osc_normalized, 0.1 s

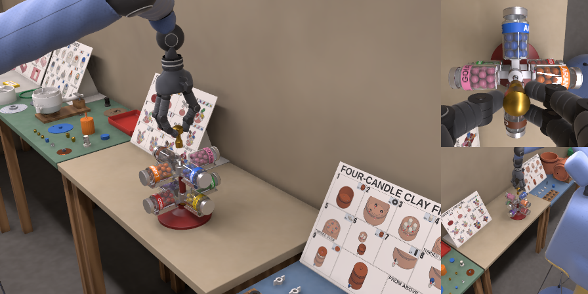R 717 -271 296, 0 -1 -100, -100 4 0, 21, tips 0 -23 176, 15 21 178, -15 21 178. Base. Camera -5 -1582 899, 50 76 -41, 82 -57 -5

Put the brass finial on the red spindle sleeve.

[-0.002, 0.007, -0.004, -0.006, -0.003, 0.007, 0.91, 0.000, 0.000, 0.000, 0.000, 0.000, 0.000, 0.000, 0.000, 0.000, 0.000, 0.000, 0.000]
